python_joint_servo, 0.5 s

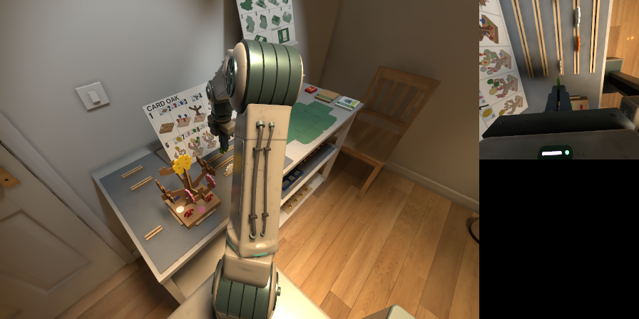R joints 56 24 26 103 -13 56 -115, 455 -286 168, 0 -1 -100, -100 -1 0, 3. Torso joints 509. Base. Camera -18 93 684, 51 -50 -70, -70 -72 0
arm.servo_j([0.986, 0.412, 0.460, 1.793, -0.222, 0.980, -2.014])
arm.gripper.move(0.003)
torso.move(0.509)
base.move(0.000, 0.000, 0.000)

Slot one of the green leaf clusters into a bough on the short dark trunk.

arm.servo_j([0.904, 0.242, 0.523, 1.822, -0.137, 1.113, -1.910])
arm.gripper.move(0.000)
